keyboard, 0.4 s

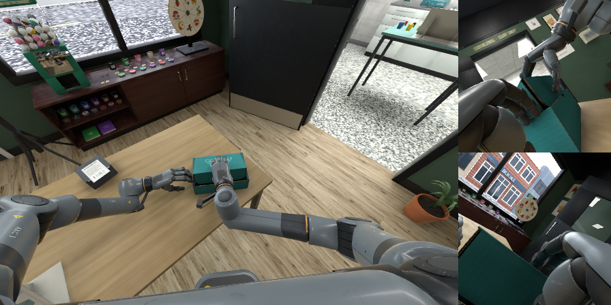R -50 612 402, -8 84 54, -11 -54 83, 53, tips 16 10 124, 26 78 125, 6 80 125, -16 81 121. L -193 672 375, 71 68 19, -63 73 -27, 50, tips 16 -14 123, 27 -82 125, 6 -79 124, -16 -81 121. Base. Head -6 50. Camera 736, 0 77 64, 100 0 0

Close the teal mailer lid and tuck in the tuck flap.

R> d1 f3 s12 k15 l2 x11 thumb 1 3 0 index -1 -2 -1 middle 0 -2 -1 L> x15 index 0 1 -1
